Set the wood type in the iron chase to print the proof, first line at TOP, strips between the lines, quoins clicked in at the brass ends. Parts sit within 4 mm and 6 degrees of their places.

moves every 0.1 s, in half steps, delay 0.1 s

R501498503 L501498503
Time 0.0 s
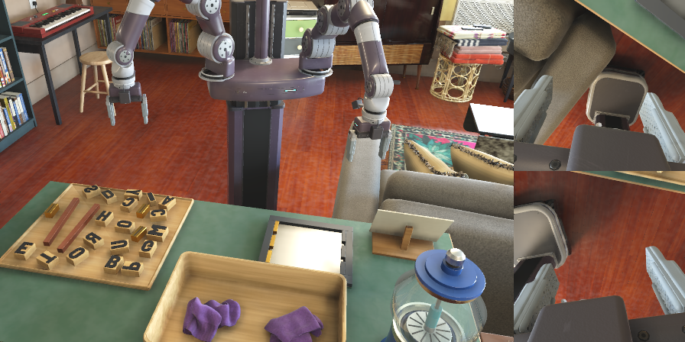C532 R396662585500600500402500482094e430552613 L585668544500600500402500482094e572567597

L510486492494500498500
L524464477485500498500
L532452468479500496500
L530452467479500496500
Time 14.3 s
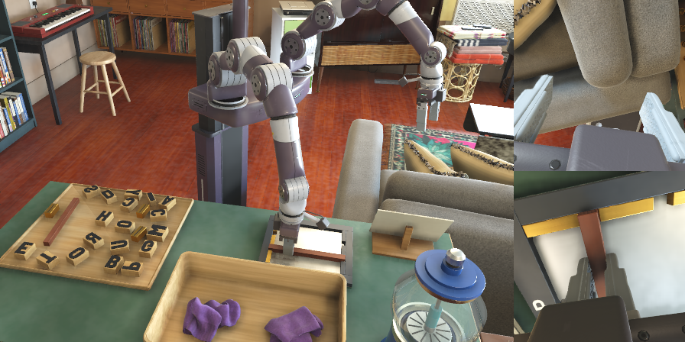C532 R525713488501600507519493598016e509597518 L643658584512599490435500424094e588562622

R501506503492500502500
hold
hold
hold
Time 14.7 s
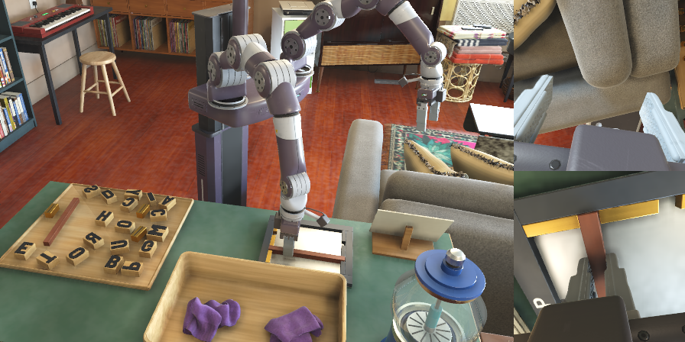C532 R525714488500600499519501598016e511596519 L643658584512599490435501424094e588562622

R499498502500500500510
R499498502500500500509
hold
hold
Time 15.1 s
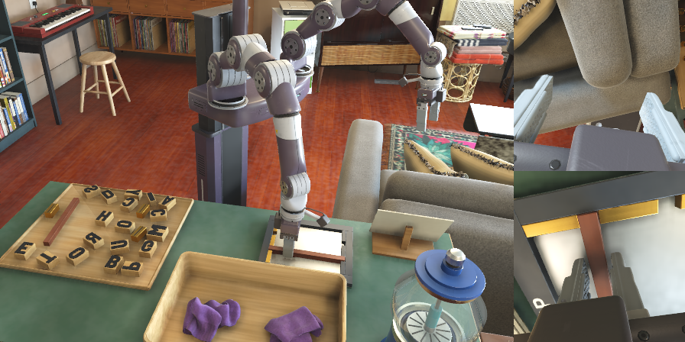C532 R525714489499600500519500598025e511596519 L643658584512599490435501424094e588562622

R499494502
R499476502
R496456502500500500508
R483446504500504500500
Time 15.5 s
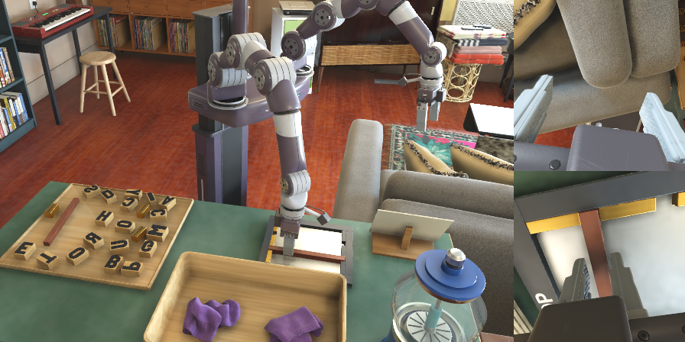C532 R525709488500600499519501598033e510592520 L643658584512599491435501424094e588562622

R464446508500508500500
R429452514500516500500
R396460519500524500500
R376470523500530500500
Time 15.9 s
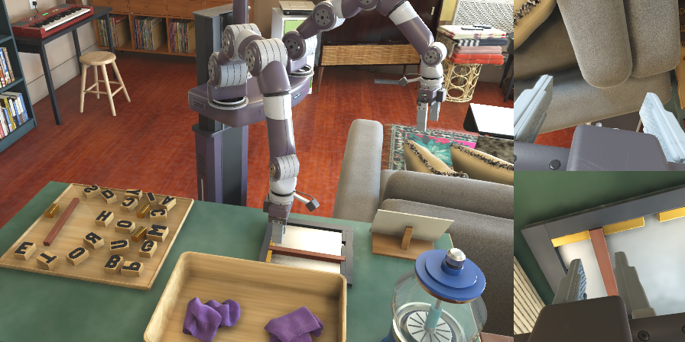C532 R515700490500600499528501596033e504583521 L643658584512599490435500424094e588562622

R371476524502532501500
R371482527502532501500
R371486527502530501500
R371488527502530501500
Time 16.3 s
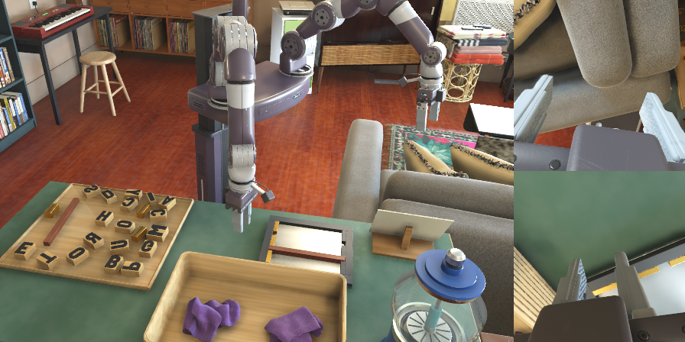C532 R488696495501600499549500587033e487575522 L643658584512599490435500424094e588562622

R370488529502530501500
R369490530501532503500
R369494530501532503500
R369494530501530503500
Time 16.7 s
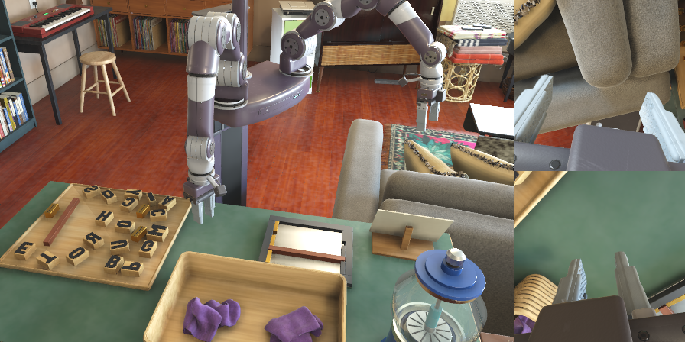C532 R461694501501600499567500574033e468572525 L643658584512599490435500424094e588562622

R371494531501530503500
R370496533501532503500
R370498533501530503500
R370498536502530501500
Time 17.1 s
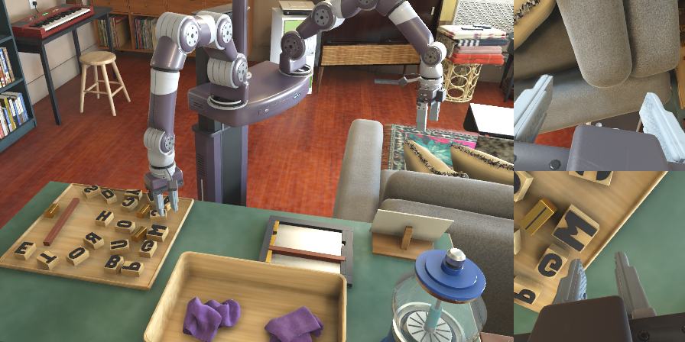C532 R431693508501600499583500556033e445572532 L643658584512599490435500424094e588562622

R370500536502530501500
R370502536501530503500
R369502538501530503500
R371502539501532503500
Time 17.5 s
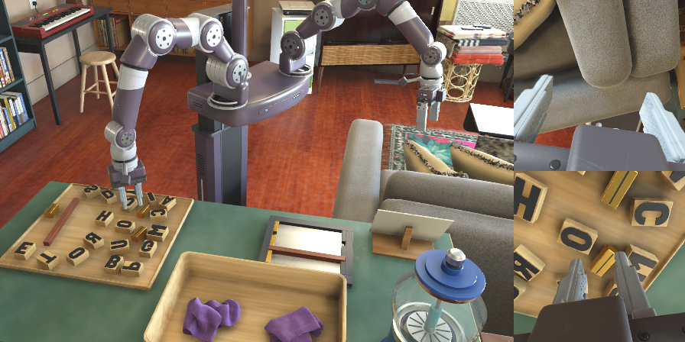C532 R407694514501600499592499539033e433576538 L643658584512599490435501424094e589562622

R373504540501532503500
R373506543501530503500
R374508541501530503500
R377510540501530503500
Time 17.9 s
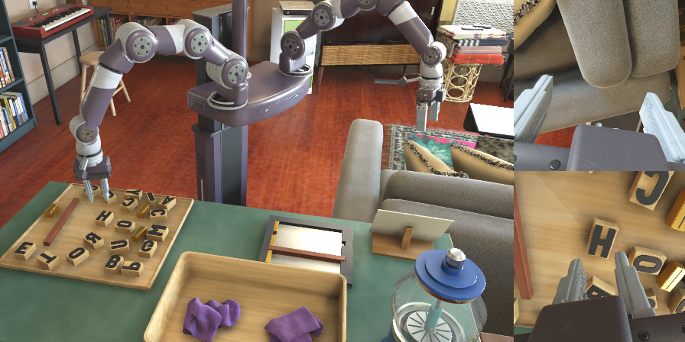C532 R377695524501600500599499514033e416586547 L643658584512599490435501424094e589562622

R385514538501528503500
R405518534501524503500
R426518526501518503500
R453520518501512503500
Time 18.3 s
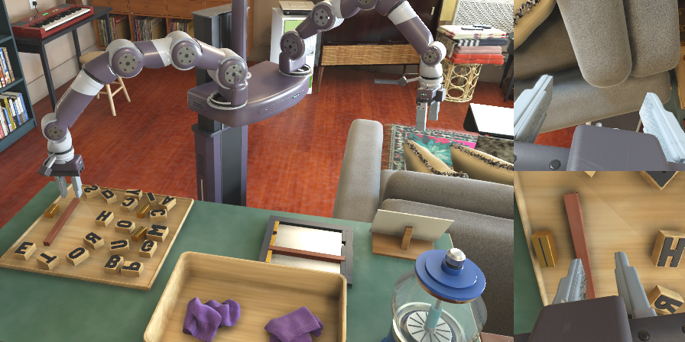C532 R357698530501600500600499497033e407600553 L643658584512599490435501424094e589562622

R477518509
R492512505
hold
hold
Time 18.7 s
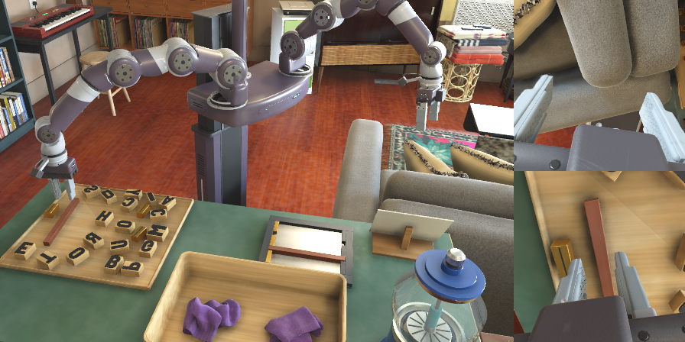C532 R354701531500600500600500495033e406604553 L643658584512599490435501424094e589562622

hold
R502526501500502500496
R503552502500504500500
R503558502
R502544501
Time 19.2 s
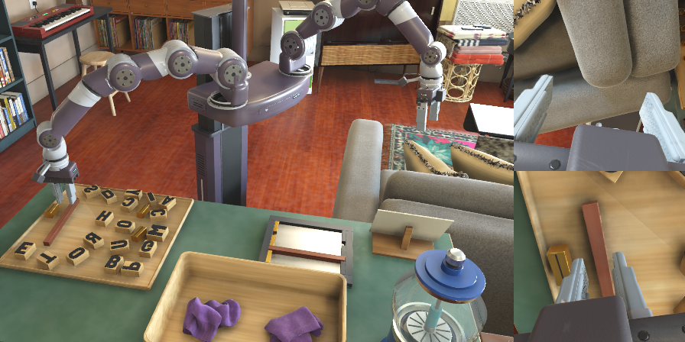C532 R354708532501600500600500493029e405611553 L643658584512599490435501424094e589562622

R501526503
R501510503499500502479
hold
R502500501
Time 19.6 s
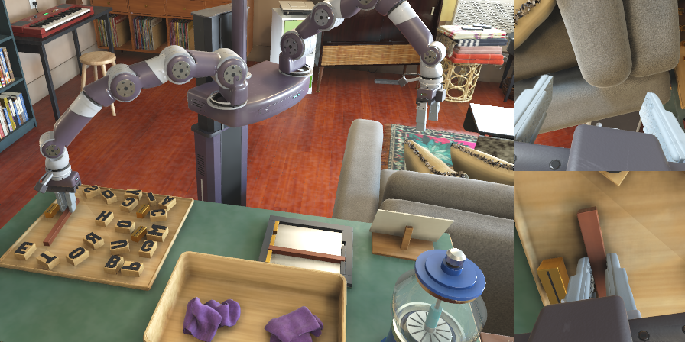C532 R354713532500600500600500493016e405615553 L643658584512599490435501424094e589562622

hold
R500496500
R500474500
R504448498
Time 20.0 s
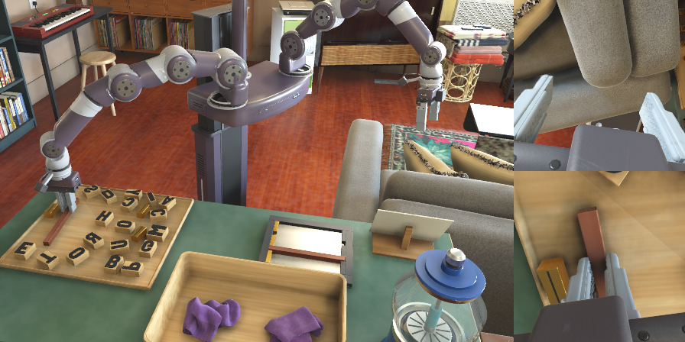C532 R354713532500600500600500493016e405615553 L643658584512599490435501424094e589562622

R526424488498494499500
R552412474498486499500
R581420459501480498500
R603436447501474498500
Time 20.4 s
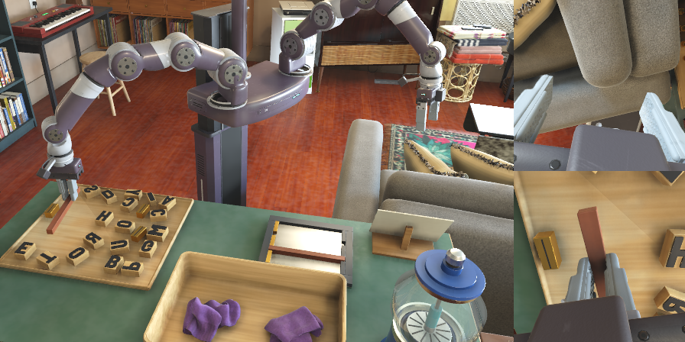C532 R361697528499600499600501499016e408598552 L643658584512599490435501424094e589562622

R616452444501472498500
R623462445499470497500
R627470450499470497500
R629474454499470497500
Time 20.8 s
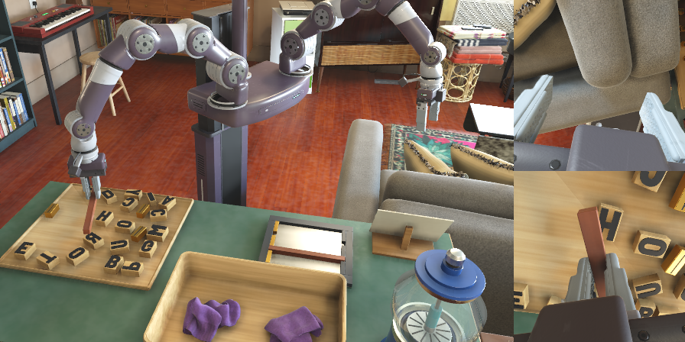C532 R385688516499600500598501520016e421581544 L643658583512599491435501424094e588562622

R631480458499470497500
R633484462499470497500
R635486467499470497500e571464467 Le500502500
R635488470499470497500
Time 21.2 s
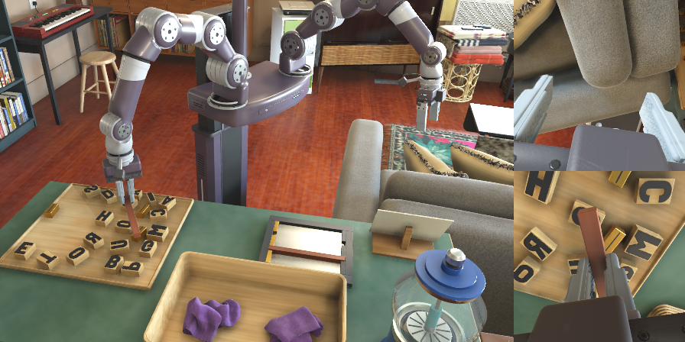C532 R413685507499600499591501541016e436571538 L643658584512599491435501424094e588562622

R638492474499470497500
R637494478499468497500
R637496483499468497500
R639498487499468497500
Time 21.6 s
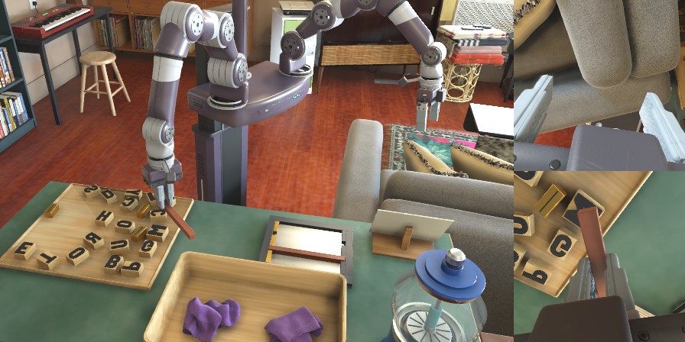C532 R441684501499600499580501560016e453566532 L643658583512599491435501424094e588562622

R639500491499470497500
R638504496499470497500
R638506500499468497500
R639510505499466497500
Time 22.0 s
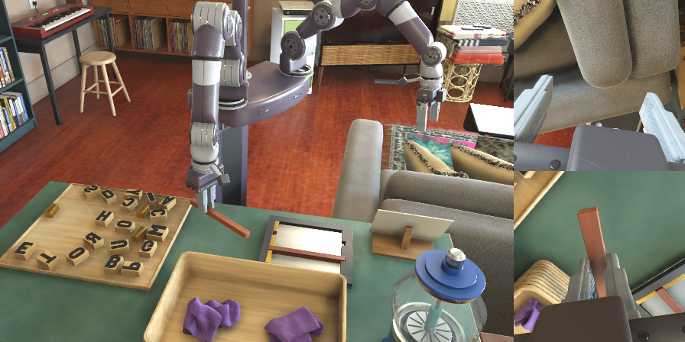C532 R470684499499600499565501576016e471564529 L643658584512599491435501424094e588562622

R639514508499468497500
R637518512499468497500
R635524515499466497500
R633532518499466497500
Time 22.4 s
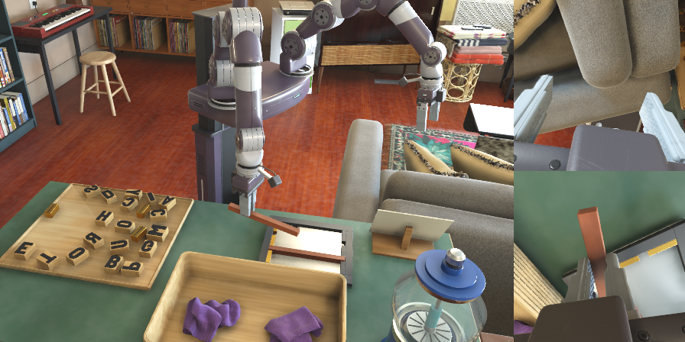C532 R502689500499600499542501591016e495568528 L643658584512599491435501424094e588562622

R625542520499468497500
R614552523499472497500
R585560519499478497500
R556562512499484497500
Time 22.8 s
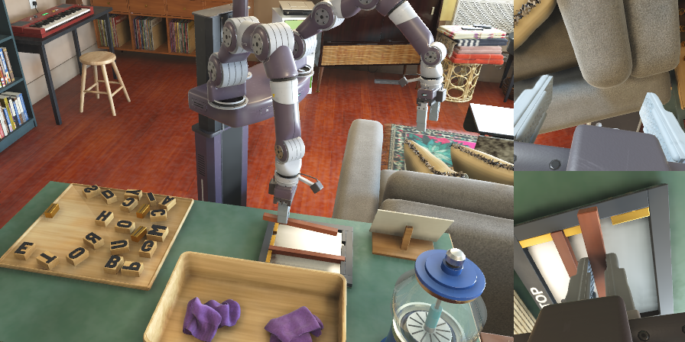C532 R524698504499600499525501597016e508575529 L643658584512599490435501424094e588562622

R526550507
R510534504
R501516503
hold
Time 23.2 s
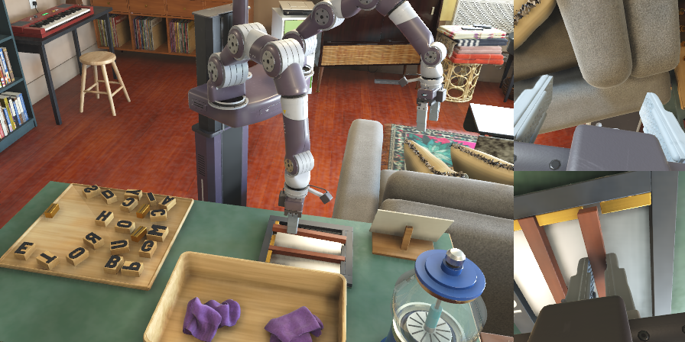C532 R529708505500600499520501598016e515585527 L643658584512599490435501424094e588562622

hold
hold
R501504503518498495500
R504510505534496488500
R507514504531498484500
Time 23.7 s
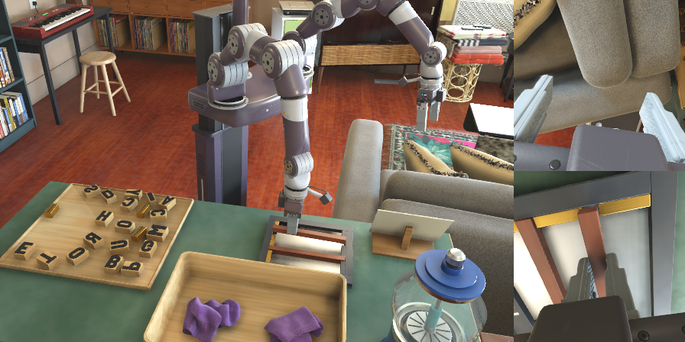C532 R529708505501600503519497598016e514586526 L643658584512599490435500424094e588562622

R502512501519498489500
R494506498508498495500
R488504500502498504500
R490504501500498507500
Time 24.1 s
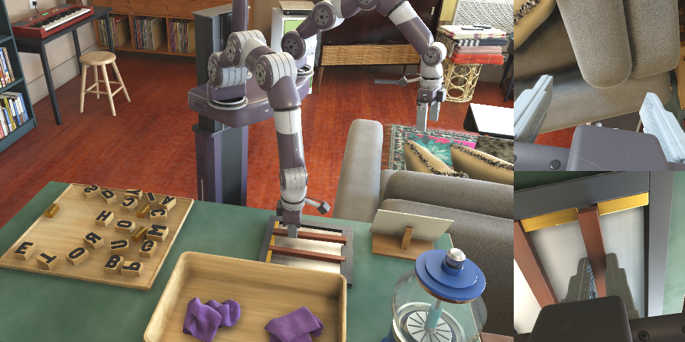C532 R529711505508598519516480596016e511592521 L643658584512599490435501424094e588562622

R494504501500498507500
R496504500498500506500
R496506500494502506500
R496510500481502507500
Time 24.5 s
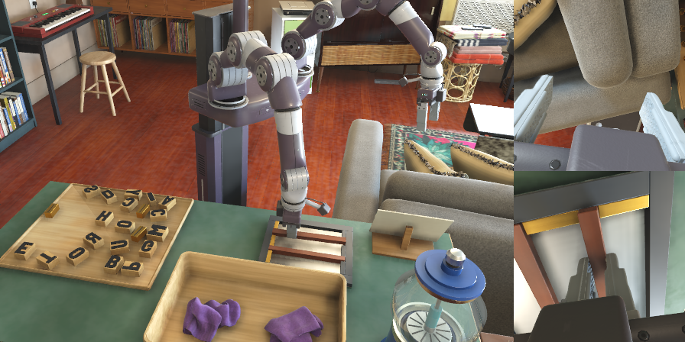C532 R529711505506598519517480596016e511592521 L644658584512599490435500424094e588562622

R496514502472500511500
R496512502474498507500
R499510502483498504500
R499506502492498502500
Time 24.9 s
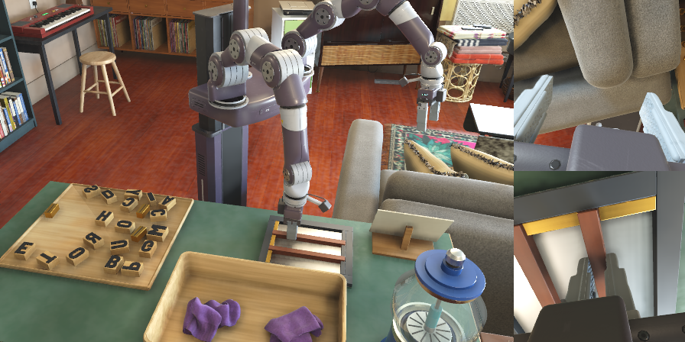C532 R529713505501600503519497598016e515591524 L644658584512599490435500424094e588562622

hold
hold
hold
R500498500500500500500
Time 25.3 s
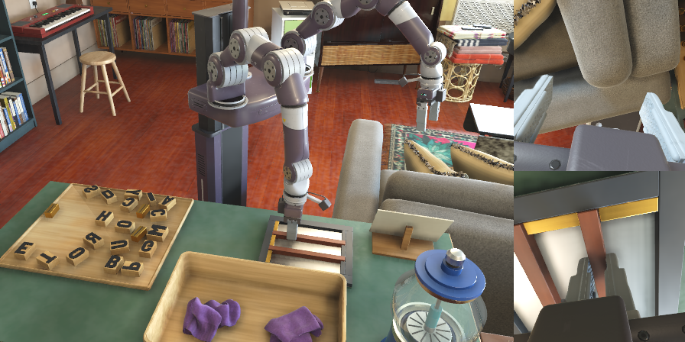C532 R529713505501600499519501598016e516591525 L643658584512599490435500424094e588562622

hold
hold
hold
R497500501500500500510
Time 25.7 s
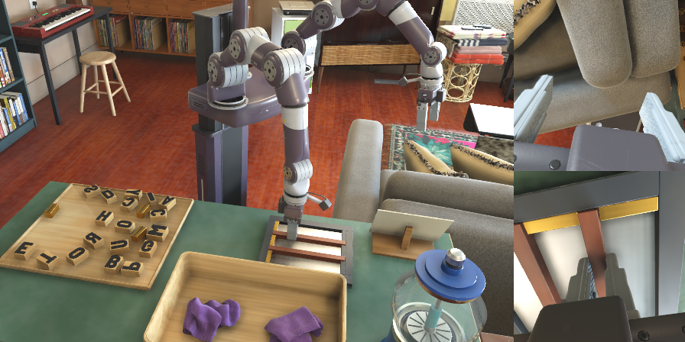C532 R529713505501600499519501598016e516590525 L643658584512599490435500424094e588562622

R497500501500500500509
R499498502
R499482502500498500500
R498462503500498500539
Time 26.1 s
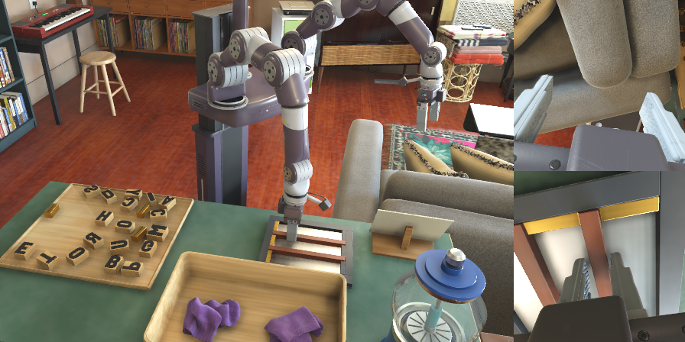C532 R529713505501600499519500598025e516591525 L643658584512599490435501424094e588562622

R479450499
R455448493
R417456485
R386466482502502501500
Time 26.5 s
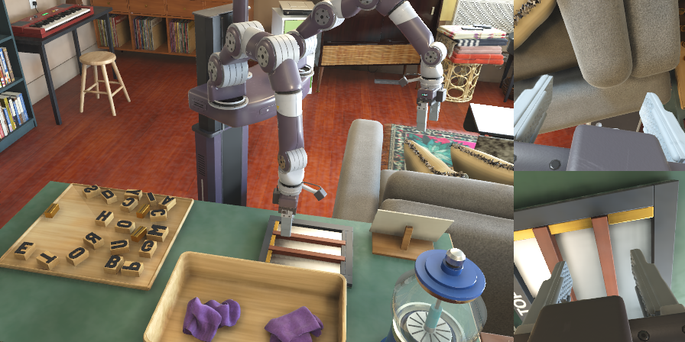C532 R523703504501600499518501598064e512582526 L643658584512599490435500424094e588562622

R367476482
R362482486501502503500
R359486491
R360488496499502502500
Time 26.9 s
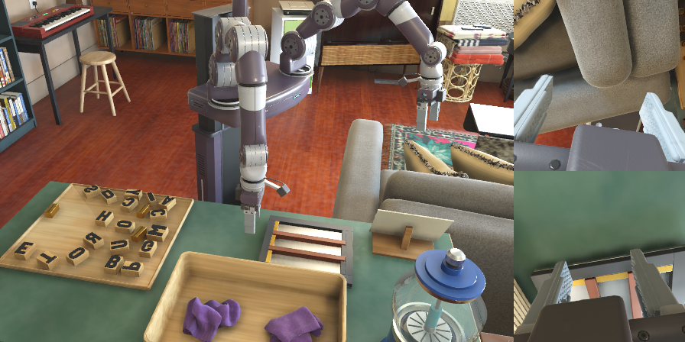C532 R495698500501600500520500598064e493576523 L643658584512599490435500424094e588562622

R361490499
R359492502501502503500
R358494507
R359498512501502503500
